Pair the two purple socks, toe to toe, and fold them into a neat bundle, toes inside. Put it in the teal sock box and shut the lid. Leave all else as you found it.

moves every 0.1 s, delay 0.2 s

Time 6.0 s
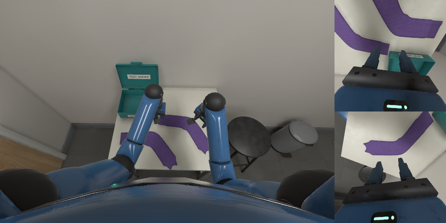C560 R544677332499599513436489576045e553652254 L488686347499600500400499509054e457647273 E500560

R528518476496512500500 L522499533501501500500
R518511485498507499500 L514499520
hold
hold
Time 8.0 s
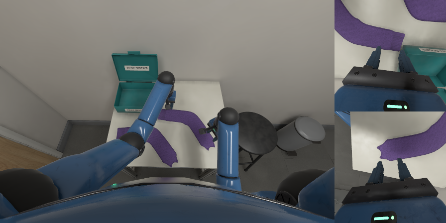C560 R559688320500600505453496588041e554651240 L499688364500600501401500511050e467635291 E500560

R500518500e500520500 L500518500e500520500
R500514500e500520501 L500513499e500520501
R500506500e500513501 L500506500e500512501
L500502500
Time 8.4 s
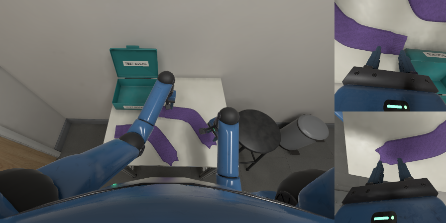C560 R559687320500600505453495588041e554651240 L499687364500600501401500511050e467635291 E500560

hold
hold
hold
R499508499499500500500 L499508500
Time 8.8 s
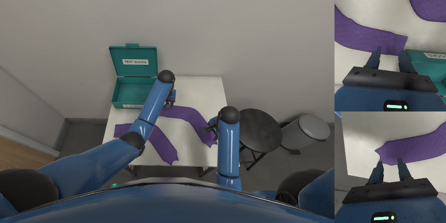C560 R559686320500600505453495588041e554652241 L499686364500600501401500511050e467636291 E500560

R498516499498500500500 L498516501499501500500
R497524498497501500500 L498523501
R497527499497501500500 L498526501
R498522499 L498522500
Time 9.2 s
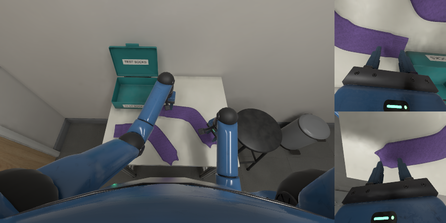C560 R558691320500600503454497589041e554652241 L498691364500600500401500511050e467636291 E500560

R499513499 L499514500
R499506499500500500500 L500507500
R500502500
R500502500
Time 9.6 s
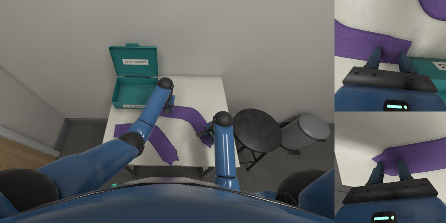C560 R557699319500600501454499589041e554652240 L498699364500600500401500512050e466636291 E500560

hold
R500502500499500500492 L500501500500500500490
hold
R500502500500500500500
hold
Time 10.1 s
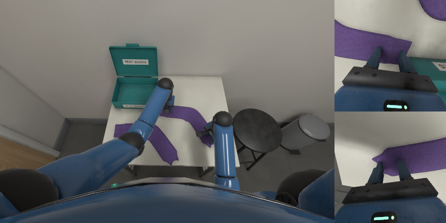C560 R557699319500600500454500589041e554652240 L498699364500600500401500512050e466637291 E500560

hold
hold
R500502500500500500490 L501501499500500500490
L502501499
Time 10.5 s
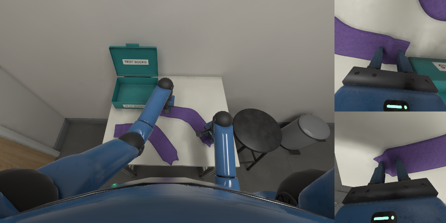C560 R557699319500600501454499589033e554652240 L498699364500600500401500512040e466637291 E500560

R499502501499500500490 L503501500500500500490
R499502503 L505501500499500500490
R498502504500500500493 L506501500499500500490
R498502504 L507501499500500500490
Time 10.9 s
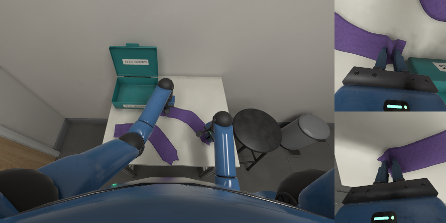C560 R557699320500600501454499589013e554652241 L498699364500600500401500512020e467637291 E500560

R498502504 L507501499500500500495
R498502505 L507501499500500500495
R498502505 L508502499
R498502504 L507501500
